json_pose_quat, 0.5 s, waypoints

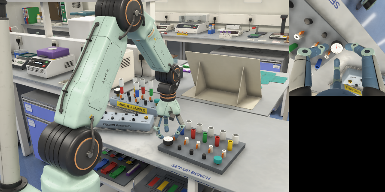R 448 10 77, 1 0 -100, -20 98 0, 50, tips 0 -33 146, 29 17 147, -29 17 147. Base. Camera -403 -520 635, 74 56 -37, 59 -81 -4
{"arm": {"position": [0.448, 0.010, 0.077], "rotation": [0.003, -0.102, 0.995, 0.001], "gripper": 0.050, "thumb": [0.000, -0.033, 0.146], "index": [0.029, 0.017, 0.147], "middle": [-0.029, 0.017, 0.147]}, "base": [0.000, 0.000, 0.000]}

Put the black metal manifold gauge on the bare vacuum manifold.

{"arm": {"position": [0.449, 0.011, 0.045], "gripper": 0.051, "index": [0.029, 0.016, 0.147], "middle": [-0.029, 0.016, 0.147]}}
